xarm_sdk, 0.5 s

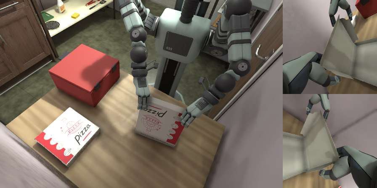R 552 -48 197, 19 2 -98, 81 56 17, 40, tips 12 13 105, 18 66 105, 3 65 105, -10 66 102. L 553 152 194, 17 -3 -98, -80 58 -15, 40, tips 13 -13 104, 18 -65 105, 4 -66 105, -11 -66 102. Base. Camera 939 41 800, -57 -14 -81, -35 93 8
right.set_servo_cartesian([551.6, -48.0, 197.0, 170.3, 5.3, 123.9])
right.set_gripper_position(417)
right.move_thumb(12.5, 13.3, 104.5)
right.move_index(18.0, 65.7, 105.1)
right.move_middle(3.3, 65.2, 105.2)
right.move_ring(-10.3, 65.8, 102.5)
left.set_servo_cartesian([552.6, 152.5, 194.1, -171.1, 4.5, -125.0])
left.set_gripper_position(418)
left.move_thumb(12.7, -13.3, 104.1)
left.move_index(17.6, -65.5, 105.1)
left.move_middle(3.5, -65.6, 105.2)
left.move_ring(-10.6, -66.0, 102.5)
base.move(0.0, 0.0, 0.0)

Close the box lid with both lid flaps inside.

right.set_servo_cartesian([544.2, -31.7, 193.8, 169.1, 6.1, 128.5])
right.set_gripper_position(419)
right.move_thumb(13.1, 13.3, 104.5)
right.move_index(18.0, 65.8, 105.3)
right.move_middle(3.8, 65.0, 105.0)
right.move_ring(-10.3, 65.9, 102.5)
left.set_servo_cartesian([545.7, 135.4, 190.5, -169.2, 5.7, -129.3])
left.move_thumb(12.7, -13.2, 105.1)
left.move_index(17.9, -65.9, 105.1)
left.move_middle(3.6, -65.6, 105.1)
left.move_ring(-10.6, -66.2, 102.5)
base.move(-0.1, 0.1, 0.0)
